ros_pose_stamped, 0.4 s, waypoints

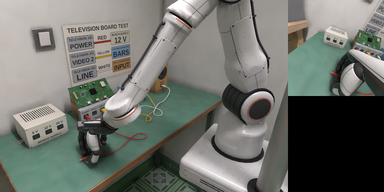R 472 341 -3, 8 25 -96, 96 -28 0, 8, tips 25 46 154, 25 89 156, 9 62 105, -14 57 94, -31 56 84. Base. Camera -51 656 508, 57 -71 -41, -78 -63 0
pose: {position: {x: 0.4723, y: 0.3413, z: -0.0028}, orientation: {x: -0.793, y: -0.595, z: -0.107, w: 0.078}}
gripper: {position: 0.0083}
thumb: {thumb_x: 0.0247, thumb_y: 0.0455, thumb_z: 0.1542}
index: {index_x: 0.0250, index_y: 0.0888, index_z: 0.1563}
middle: {middle_x: 0.0088, middle_y: 0.0615, middle_z: 0.1048}
ring: {ring_x: -0.0141, ring_y: 0.0569, ring_z: 0.0939}
little: {little_x: -0.0306, little_y: 0.0557, little_z: 0.0842}
base: {forward: 0.0000, left: 0.0000, turn_left: 0.000}

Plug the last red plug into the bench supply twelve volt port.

pose: {position: {x: 0.4720, y: 0.3410, z: -0.0047}, orientation: {x: -0.791, y: -0.598, z: -0.104, w: 0.077}}
gripper: {position: 0.0029}
thumb: {thumb_x: 0.0247, thumb_y: 0.0494, thumb_z: 0.1521}
index: {index_x: 0.0250, index_y: 0.0847, index_z: 0.1552}
middle: {middle_x: 0.0088, middle_y: 0.0615, middle_z: 0.0998}
ring: {ring_x: -0.0141, ring_y: 0.0569, ring_z: 0.0898}
little: {little_x: -0.0296, little_y: 0.0567, little_z: 0.0802}
base: {forward: -0.0001, left: -0.0002, turn_left: 0.000}
